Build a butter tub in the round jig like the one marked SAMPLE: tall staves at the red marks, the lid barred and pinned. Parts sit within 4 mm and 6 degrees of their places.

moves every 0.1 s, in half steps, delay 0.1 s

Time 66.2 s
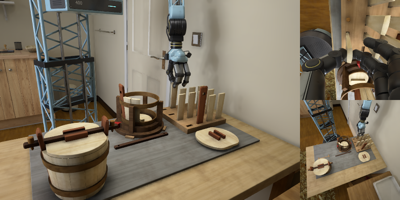C520 R538569525503600495549495413008t500483676i530537678m500513678r470536678e519394572

R481390470505510503500e458422514
R467396447503510503500e460426492
R453410430503510503500e467436472
R443430414505510503500e478452452
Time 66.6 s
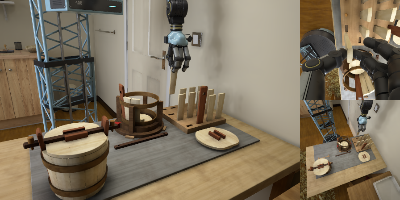C520 R534547520502600498544497410008t500483676i530537678m500514678r470536678e510378574

R438448403505510503500
R432464399505510505500
R432474397503510503500e497488422
R429484395503508503500e500498419
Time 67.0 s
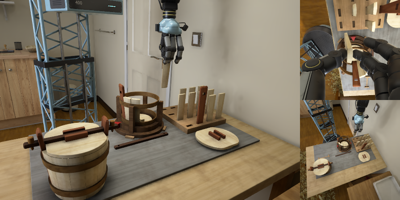C520 R522535501500600501538501407008t500483676i530537678m500514678r470536678e506369561

R429490395503508503500e501504415
R431494395502508501500e499506413
R435494402502508501500e498508418
R444494420502506501500e498510434
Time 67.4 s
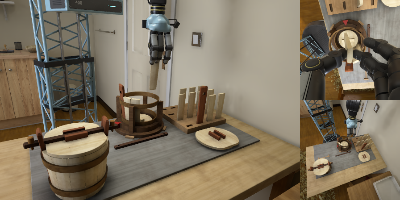C520 R508533479499600503532504405008t500483676i530537678m500514678r470536678e506369543

R458498439501504502500
R477512463
R494532479
R502558485500500500500
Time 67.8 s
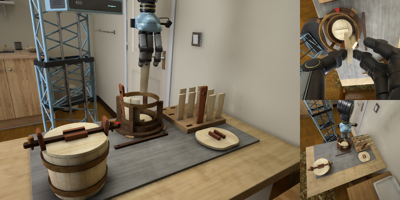C520 R499533466499600505529505404008t500483676i530537678m500514678r470536678e506371531

R504578484e527562457
R505588482e529570455
R506584484e523566456
R503562487e515550465
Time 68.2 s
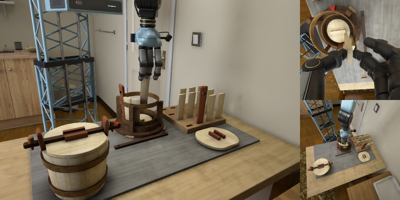C520 R500548463498600505529506404008t500483676i530537678m500514678r470536678e511383523

R502538493
R501516498
hold
hold
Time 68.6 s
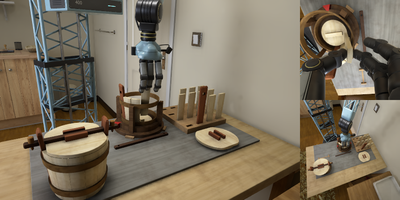C520 R500558461498600505529505404008t500483676i530537678m500514678r470536678e513390518

hold
R495508497498500499500
R492520494493500498500
R490530494491500496500
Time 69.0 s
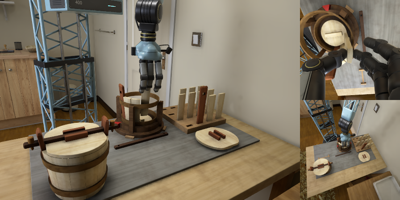C520 R500558461499600504529504404008t500483676i530537678m500514678r470536678e513390517

R490534494493500496500
R493534498495500497500
R498534501e507526488
R501532502e509530493
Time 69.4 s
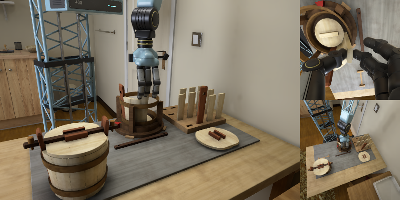C520 R498565460501600499529499404008t500483676i530537678m500514678r470536678e513393512

R499532502
R498526501
R498522501
R500512500
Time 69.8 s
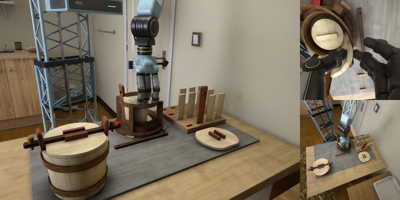C520 R498571460501600499529499404008t500483676i530537678m500514678r470536678e514399510

hold
R500500500
hold
Rt500491500m500505499
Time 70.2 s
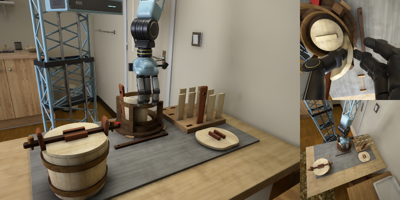C520 R498573460501600499529499404007t500483675i530537678m500514678r470536678e514400510

Rt500491499
Rt500492498m500505499
Rt500492500m500506500
Rt500496501m500508501
